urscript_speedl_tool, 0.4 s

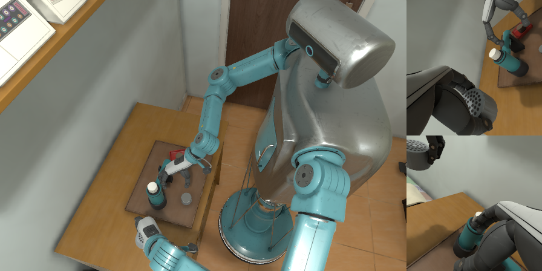R -106 916 406, -6 94 -33, -100 -8 -3, 66, tips 15 6 125, 21 87 126, 4 87 126. L -180 849 202, -31 95 -4, 47 12 -87, 49, tips 16 -15 124, 21 -79 125, 4 -79 125. Base. Camera 1107, 0 82 57, 100 0 0

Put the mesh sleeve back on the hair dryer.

speedl(in_tool([-0.076, -0.075, 0.173, 0.07, 0.02, -0.09]), a=5) # right
rq_move(80) # right
set_thumb([0.000, 0.000, 0.000]) # right
set_index([0.000, 0.000, 0.000]) # right
set_middle([0.000, 0.000, 0.000]) # right
speedl(in_tool([0.000, 0.000, 0.000, 0.00, 0.00, 0.00]), a=5) # left
rq_move(165) # left
set_thumb([0.000, 0.000, 0.000]) # left
set_index([0.000, 0.000, 0.000]) # left
set_middle([0.000, 0.000, 0.000]) # left
set_base([0.000, 0.000, 0.000])
